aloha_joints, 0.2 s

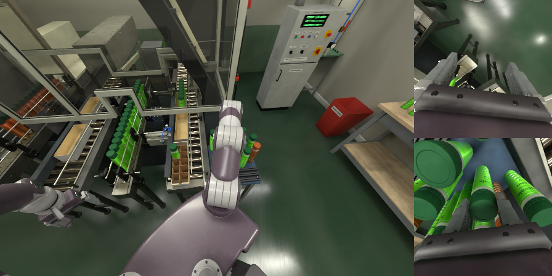R joints 54 58 27 66 -2 25 17, 336 -580 217, 3 -7 -100, 93 36 0, 51. L joints 4 16 17 110 0 37 -4, 412 213 441, 0 0 -100, 0 100 0, 94. Torso joints 975. Base. Head -45 52. Camera -4 -56 1039, 43 -43 -79, -71 -71 0
[0.073, 0.281, 0.298, 1.915, 0.001, 0.649, -0.074, 1.00, 0.950, 1.004, 0.473, 1.146, -0.042, 0.440, 0.293, 0.54, 0.975, 0.000, 0.000, 0.000, -0.785, 0.907]

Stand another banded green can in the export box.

[0.074, 0.281, 0.298, 1.915, 0.001, 0.648, -0.075, 1.00, 0.950, 0.983, 0.472, 1.159, -0.043, 0.449, 0.294, 0.44, 0.975, 0.000, 0.000, 0.001, -0.784, 0.907]
